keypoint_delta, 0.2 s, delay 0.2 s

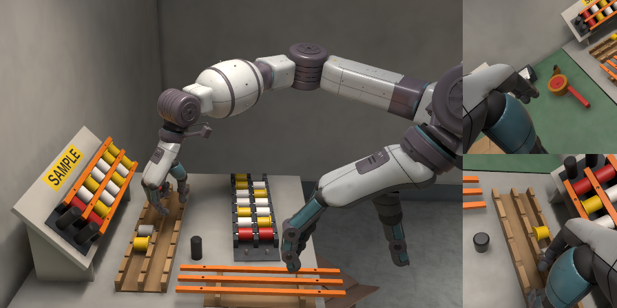R -149 636 1063, 23 96 19, -74 30 -60, 20, tips 22 30 153, 23 87 155, 9 55 93. L 157 392 525, 0 100 0, 100 0 -4, 119, tips 22 14 152, 30 -130 154, 6 -130 154. Base. Camera 726, 0 42 91, 100 0 0

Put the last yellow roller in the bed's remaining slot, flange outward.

R472499425448504527484501502t500501500i500500500m500500500 L500500500500500500500499500 B500500500
